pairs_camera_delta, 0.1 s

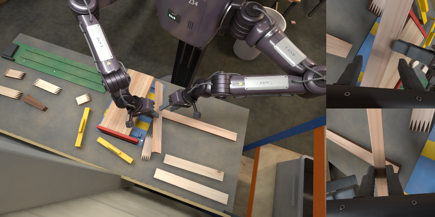R -41 34 832, 55 37 75, -84 21 51, 18. L 18 0 825, -65 37 66, -73 -8 -68, 59. Base. Camera 933, 6 -38 -92

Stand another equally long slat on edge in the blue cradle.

R: position x=-4 y=-6 z=+4 rotation rx=+0.1 ry=-2.3 rz=+2.6 grip=-18 | L: position x=+12 y=+5 z=-16 rotation rx=+0.4 ry=+0.5 rz=-2.9 | base forward=+0 left=+0 turn_left=+0.0
